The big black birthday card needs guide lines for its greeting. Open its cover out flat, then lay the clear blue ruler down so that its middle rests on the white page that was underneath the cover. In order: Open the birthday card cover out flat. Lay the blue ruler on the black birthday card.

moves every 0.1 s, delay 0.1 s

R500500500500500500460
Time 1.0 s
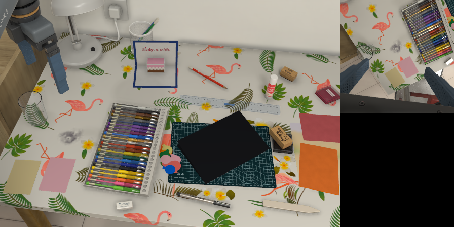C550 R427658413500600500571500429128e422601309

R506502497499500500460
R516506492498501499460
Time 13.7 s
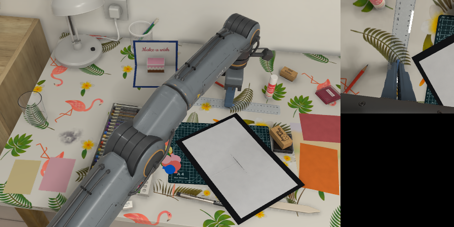C550 R548722444500600500485500401003e482664363

R494470482500491500500
R492475474500486501521
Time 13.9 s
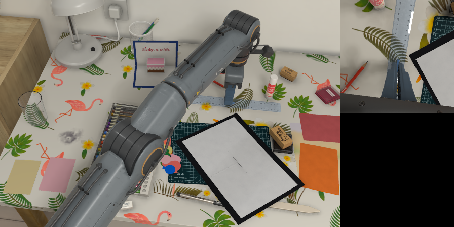C550 R547715442500600500489500401003e480656360

R490482470500483501500
R491493471499482500500
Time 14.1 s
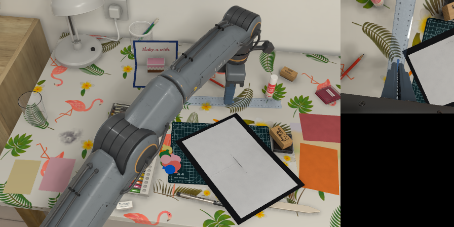C550 R545710435500600501501501400003e476644353

R492498475499482500500
R493499478500481500500
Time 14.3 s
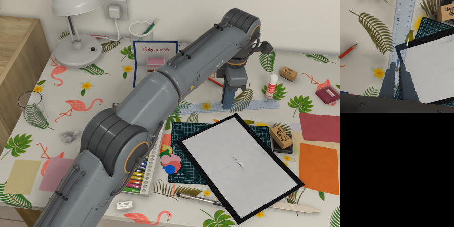C550 R543709429500600500515500401024e473637349

R494499481500481501500
R494499483500482501476
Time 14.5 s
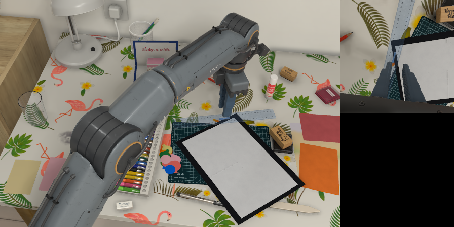C550 R541709425500600500530500405024e471632345

R495500486500482500500
R496499487500481500500
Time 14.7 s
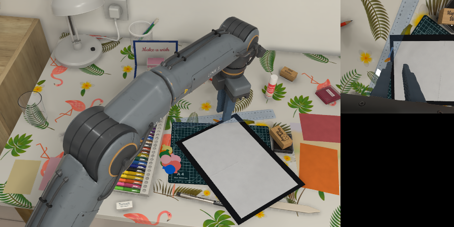C550 R540709421499600501543501410024e470629342

R496500487500481500500
R496503486500482500500
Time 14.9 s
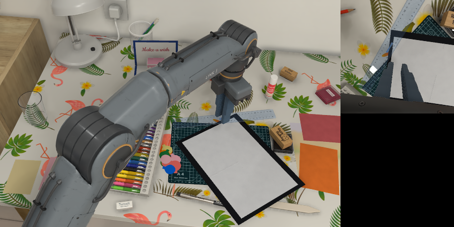C550 R539709418499600501556501417000e469627340

R495509485500482500500
R495517484500484500500
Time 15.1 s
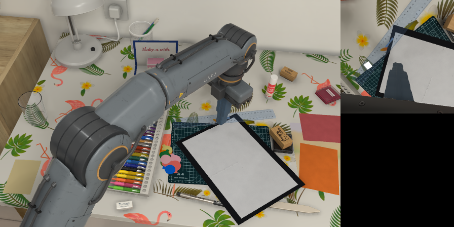C550 R538710415499600501567501426000e467624338

R495521486500489500500
R497520491500495500500
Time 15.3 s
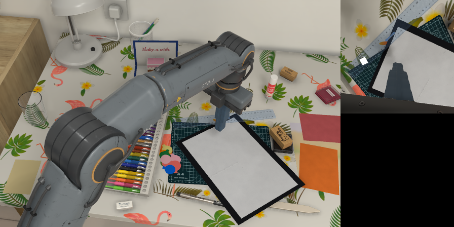C550 R537714412499600501575501434000e466623336

R499512496
R500504498
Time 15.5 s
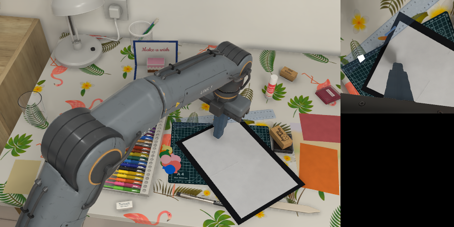C550 R536719410499600501577501436000e466623335

hold
hold
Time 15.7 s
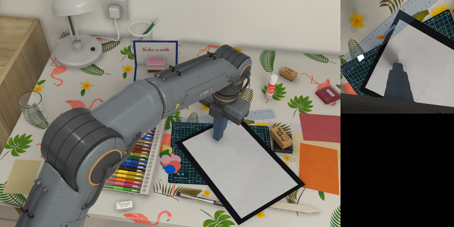C550 R536719410499600501577501436000e466622335

R501498506500506500524
R503497512499512500500
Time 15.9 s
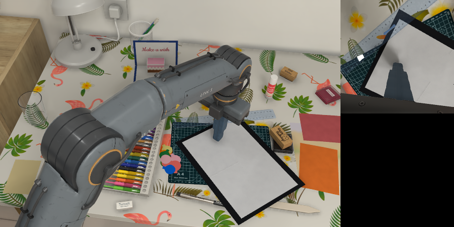C550 R536719410499600501576501435000e466623336

R505496515499516500500
R505495516500518500500
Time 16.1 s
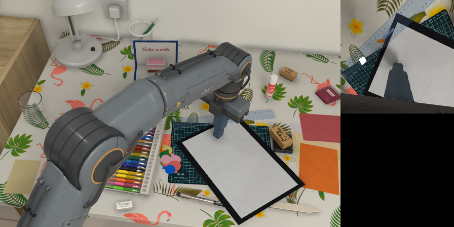C550 R537718413499600500569500427004e468626339

R505496516500518500500
R505498516500518500500
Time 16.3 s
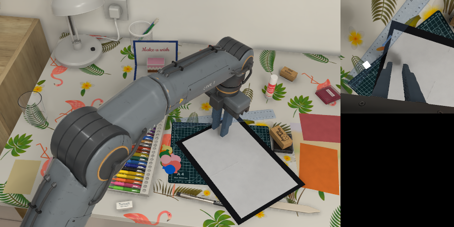C550 R538717417499600500557500418024e469628341

R505499517500518499500
R505500517500518499500
